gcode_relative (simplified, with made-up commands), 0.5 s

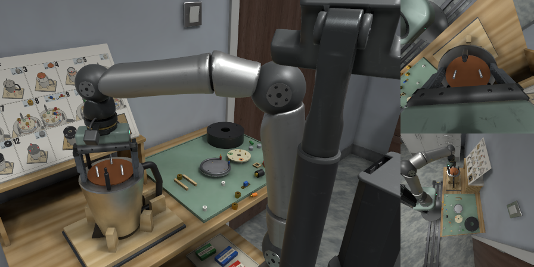R 373 265 204, 1 -1 -100, 49 87 0, 108. Base. Camera -241 482 620, 70 -56 -45, -63 -78 0

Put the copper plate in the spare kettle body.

G91 G1 X-3.0 Y1.6 Z2.3 A0.0 B0.0 C0.0 S110.0
